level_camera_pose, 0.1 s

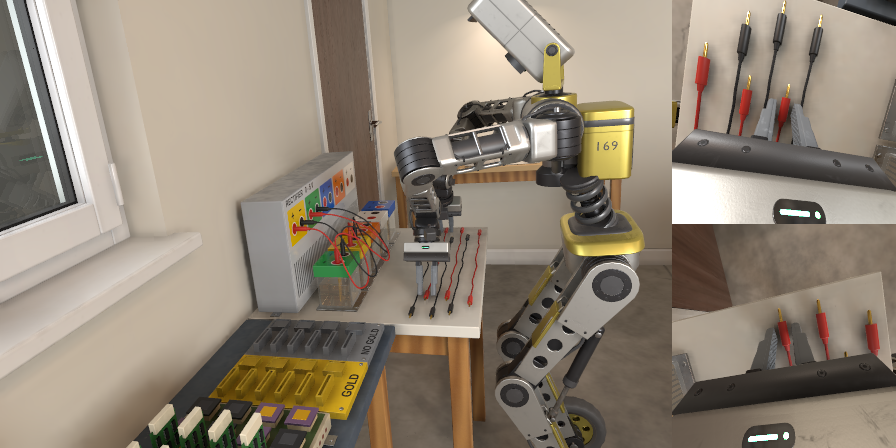R 309 564 1703, 12 91 41, 96 0 -29, 22. L 166 564 1226, -13 90 -41, -96 0 29, 22. Base. Camera 579, -3 29 96, 99 11 0
R577641676512591541596500471022 L542641556487590459404500529022 B500500500

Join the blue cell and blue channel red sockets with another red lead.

R577642676513591540596499471000 L541642557488591459404500529000
